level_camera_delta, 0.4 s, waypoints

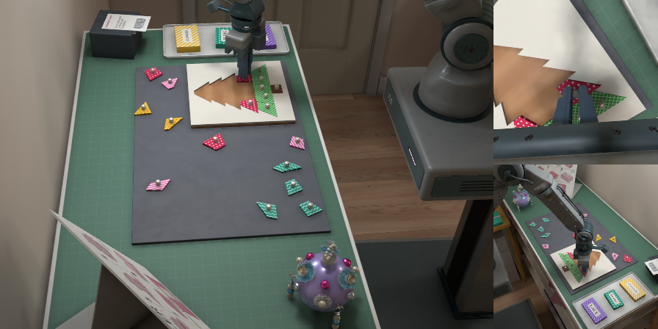R 20 890 1316, 1 100 0, 47 -1 88, 8. Camera 924, 2 67 74, 100 -3 0

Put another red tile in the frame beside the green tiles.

R500498500500500500512
